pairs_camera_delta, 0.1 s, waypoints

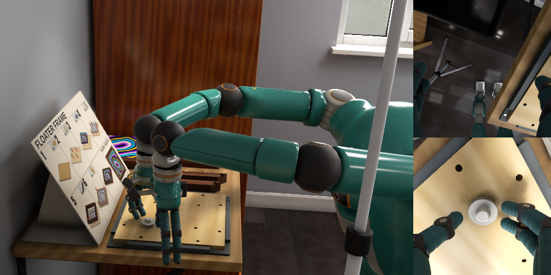R -147 201 1367, -3 94 35, -81 -23 54, 46, tips 0 -32 146, 12 31 147, -12 31 146. L -90 220 1167, -5 93 35, -25 -35 90, 126, tips 0 75 145, 12 -74 147, -12 -74 147. Base. Camera 736, 5 -93 -36

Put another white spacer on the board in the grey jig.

R: position x=+1 y=-22 z=+2 rotation rx=+0.0 ry=+0.0 rz=+0.0 grip=-1 thumb thumb_x=+0 thumb_y=+0 thumb_z=+0 index index_x=+0 index_y=+0 index_z=+0 middle middle_x=+0 middle_y=+0 middle_z=+0 | L: position x=+1 y=-1 z=+0 rotation rx=+0.7 ry=+0.1 rz=-0.1 | base forward=+0 left=+0 turn_left=+0.0
